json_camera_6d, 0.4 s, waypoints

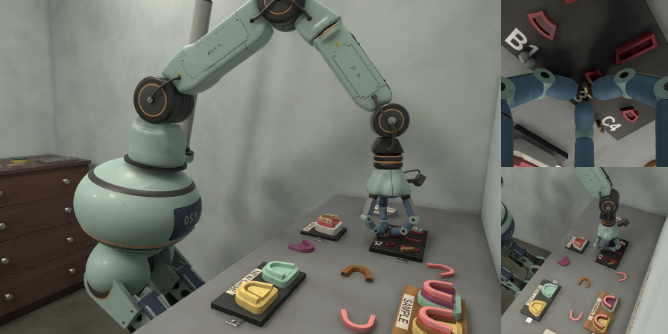R 307 150 754, 3 99 12, -19 12 -97, 16, tips 0 -16 133, 14 8 133, -14 8 133. Base. Camera 1008, 2 -99 -16
{"arm": {"position": [0.307, 0.150, 0.754], "rotation": [0.981, -0.010, -0.194, -0.192, 0.120, -0.974], "gripper": 0.016, "thumb": [0.000, -0.016, 0.133], "index": [0.014, 0.008, 0.133], "middle": [-0.014, 0.008, 0.133]}, "base": [0.000, 0.000, 0.000]}

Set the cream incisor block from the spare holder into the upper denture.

{"arm": {"position": [0.307, 0.150, 0.754], "rotation": [0.981, -0.011, -0.195, -0.192, 0.120, -0.974], "gripper": 0.003, "thumb": [0.000, -0.009, 0.133], "index": [0.007, 0.004, 0.133], "middle": [-0.007, 0.004, 0.133]}, "base": [0.000, 0.000, 0.000]}
